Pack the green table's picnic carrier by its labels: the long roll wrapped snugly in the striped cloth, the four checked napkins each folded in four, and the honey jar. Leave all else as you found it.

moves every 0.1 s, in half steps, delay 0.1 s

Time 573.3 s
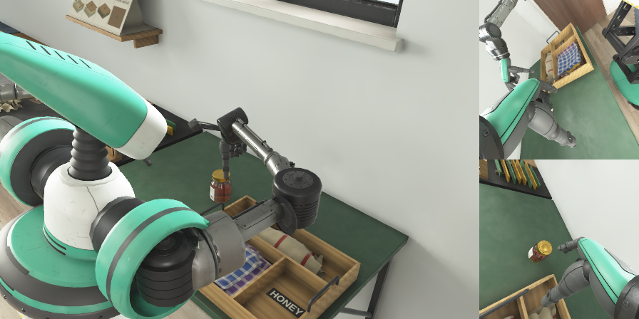C532 R498671519500600500505500600096t515488623i524601626m506606625r490540566l479539559e533625417 L431665515507599512413500550071t515512623i515396624m506456574r490460566l479461560e336612484

hold
hold
hold
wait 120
R498502513
R495506528500502500500
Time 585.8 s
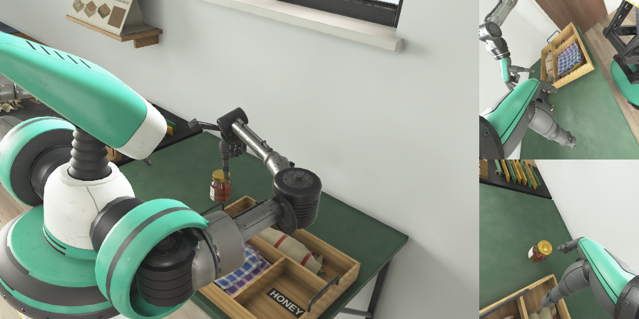C532 R498671519500600500505500600096t515488623i524601626m506606625r490540566l479539559e533625417 L431665515506599512413500549071t515512623i515396624m506456574r490460566l479461560e336612484

R488512545500506500500
R486516556500508500500
R485518560500508500500
R487520561501510498500e440502549
R486526559501510498500
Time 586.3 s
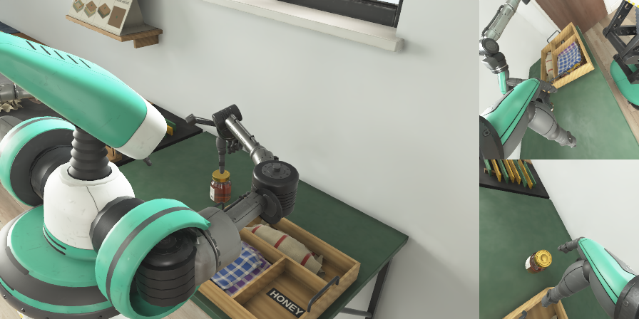C532 R495675533499600499511501599096t515488623i524601626m506606625r490540566l479539559e524627427 L431665516506599512413500549071t515512623i515396624m506456574r490460566l479461560e336612484

R488534553501512498500
R490548539501512498500
R495552525501510498500
R498548511
R499536504
